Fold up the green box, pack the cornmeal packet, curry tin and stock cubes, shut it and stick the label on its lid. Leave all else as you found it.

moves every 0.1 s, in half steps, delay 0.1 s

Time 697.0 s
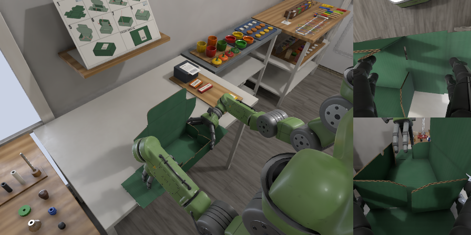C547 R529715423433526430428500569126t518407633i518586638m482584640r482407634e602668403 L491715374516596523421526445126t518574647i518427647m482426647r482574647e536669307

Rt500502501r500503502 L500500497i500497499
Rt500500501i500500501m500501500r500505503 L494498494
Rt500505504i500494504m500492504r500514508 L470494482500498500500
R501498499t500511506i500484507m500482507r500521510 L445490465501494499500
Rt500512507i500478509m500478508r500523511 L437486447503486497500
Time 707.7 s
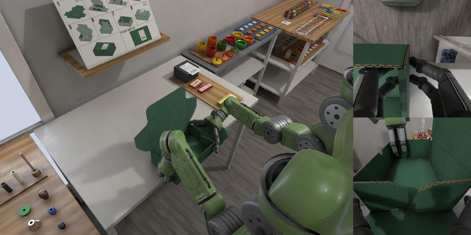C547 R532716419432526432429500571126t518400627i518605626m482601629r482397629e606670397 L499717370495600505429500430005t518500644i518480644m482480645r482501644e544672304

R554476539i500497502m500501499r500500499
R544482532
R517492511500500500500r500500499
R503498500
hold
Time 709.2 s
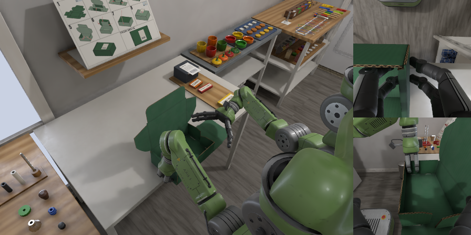C547 R539692408432527432430500571126t518399627i518602629m482602629r482399630e614665381 L499717370495600505429500430005t518500644i518480644m482480645r482501644e544671304

R432490427494492497500
R430494428493488496500
R427494428491484494500
R427494428490484493500
R429496430489484492500 Lt500494497i500509497m500511496r500490495
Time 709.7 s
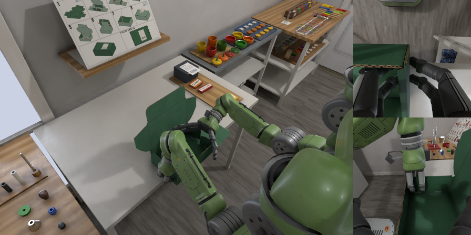C547 R518690387441525423422508562126t518399627i518602629m482602629r482399630e606666378 L499717370495600505429500430005t518500644i518480644m482480645r482501644e544671304

R429496430490482493500
R433498431490482493500
R451516449491488494500
R473534471
R490542487500498500500
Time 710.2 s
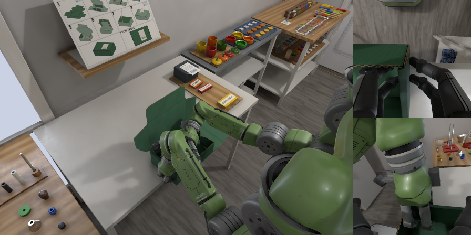C547 R503691371454521414415518550126t518399627i518602629m482602629r482399630e594665381 L499717370495600505429500430005t518501644i518480644m482480645r482501644e544671304

R499540496500500500500
R501536499
R504540499
R506538497
R506534497m500504497
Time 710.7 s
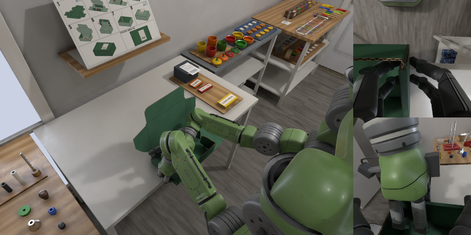C547 R501698370453521414414513550126t518399627i518602629m482599631r482399630e591667382 L499717370495600505429500430005t518501644i518480644m482481645r482501644e544671304

Rm500505496
Rm500506495
Rm500506494 L499502501
Rm500507494
Rm500508493
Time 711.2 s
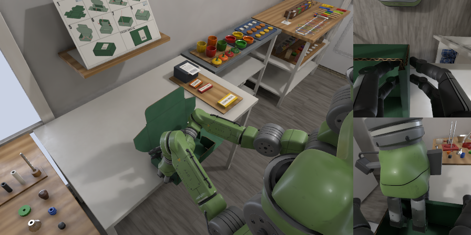C547 R501699370452523415414509550126t518399627i518602629m482598632r482399630e592667381 L499718370495600505429500430005t518501644i518480644m482481645r482501644e544672305

Rm500509493
Rm500508492 L497502503
Rm500508492
hold
Rm500509491
Rm500509491
R503526500m500510491 Lt500497498i500504498m500505498r500494497
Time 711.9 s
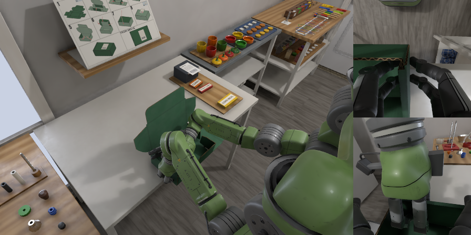C547 R501700370453523415414509550126t518399627i518602629m482600630r482399630e592667381 L499718370495600505429500430005t518501644i518480644m482481645r482501644e544672305

R503530500m500510491 Lt500499500i500501500m500501500r500499500
R503532500m500510490 Lt500501500i500499500m500499500r500501500
R503536500 Lt500502500i500499500m500499500r500502500
R501536501m500510490 Lt500502500i500498500m500498500r500502500
Lt500503500i500498500m500498500r500503500
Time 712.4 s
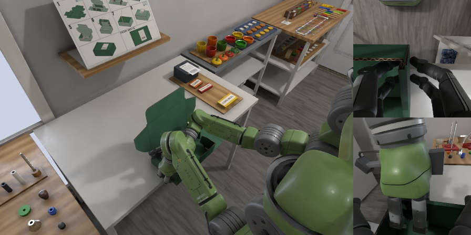C547 R501700370452523415414507550126t518399627i518602629m482603628r482399630e592667382 L500718370495600506429500430010t518503644i518477645m482478645r482504645e544672305

Rm500508491 Lt500514501i500490501m500490501r500514501
L496502501t500517501r500517501
Lt500514501i500493501m500493501r500515501
Rm500505493 Lt500508501i500499501m500498501r500508501
R507512496t500506504i500493504m500493504r500507504 Lt500508501i500495501m500495501r500509501
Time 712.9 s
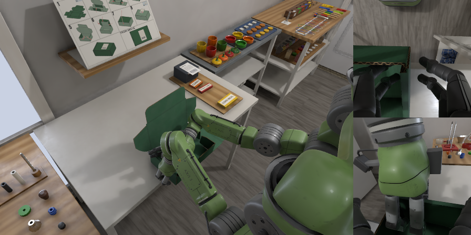C547 R501700370452523415414507550126t518399627i518602629m482605627r482399630e592667382 L499718370495600506429500430036t518520646i518468646m482469646r482520646e544672305

R507478496t500511509i500487508m500485509r500512508 Lt500509501i500494501m500494501r500509501
R509450503t500511509i500487508m500484510r500513508 Li500496500m500496500
R517434514490504490500t500512509i500488508m500488507r500512507 Lt500504500i500499500m500500499
R537448528499508499500t500512508i500488508m500489507r500510506 Li500502500m500502500r500502500
R561476549504514504500t500511507i500488507m500488508r500511507 Li500504500m500504500
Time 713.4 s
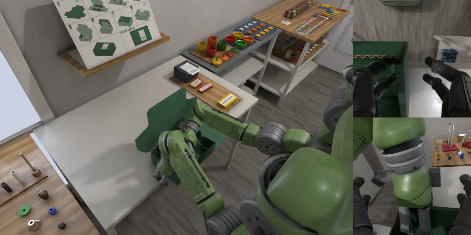C547 R503690373452522415416516551126t518414639i518586639m482589637r482415639e594665381 L498718371495600505429500430050t518530647i518464647m482465647r482529647e544672305

R574496564507518507500t500510506i500489506m500489507r500509506 Li500505500m500504500
R576506571509518508500i500496502m500490506r500504503
R574508573511516508500t500499500i500498502m500497502r500504502
R574508573511516508500t500499500i500498502m500497502r500503502
R576508571510514507500t500501501m500498502 L492498514496500501500
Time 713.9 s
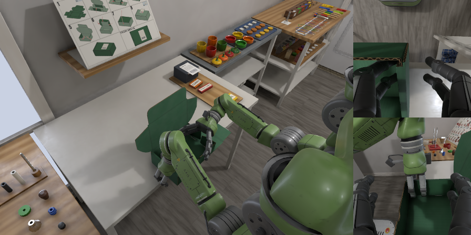C547 R524690393436525428426504567126t518423645i518576646m482576645r482425646e610667377 L499718371495600505429500430046t518530647i518469647m482469647r482530647e544672304

R576508571506510506500t500503501i500495502m500495502r500505502 L473494541489500503500
R574510576503506503500t500511503i500484505m500483505r500516505 L464494560484500504500
R571510579t500501500i500501500m500499500r500499500 L464500560486498503500
R570512577506500503500i500504498r500495498 L473514541489498503500
R573514572514498506500m500508498 L489526517
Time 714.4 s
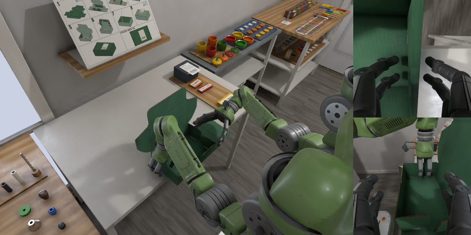C547 R544692414431526433430499571126t518428647i518571648m482570648r482429648e614664385 L490719383493599493430490430046t518531647i518469647m482469647r482530647e534666322

R576518566526496511500m500504499e510474549 L500532500
R577522562540494517500 L503530494
R577530559554490522500i500501500 L501530493
R575538557561490526500 L500530492
R573542557564486529500 Lm500496502
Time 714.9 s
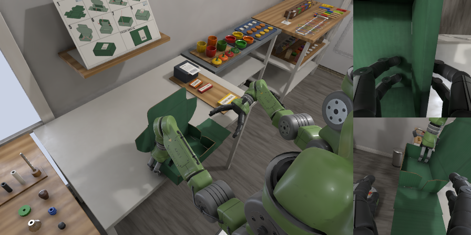C547 R565700432428538441430460560126t518426646i518574646m482574647r482426646e619662393 L491722385493600495430491430042t518531647i518472644m482473645r482530647e534667322

R568546556567482529500 Li500496503
R563550553567476529500 L499528490496500501500i500495504m500494503
R557556550567470529500 Li500494504
R554560550568468528500 Lm500493504
R553560549568466528500 L499528490i500493505m500492504
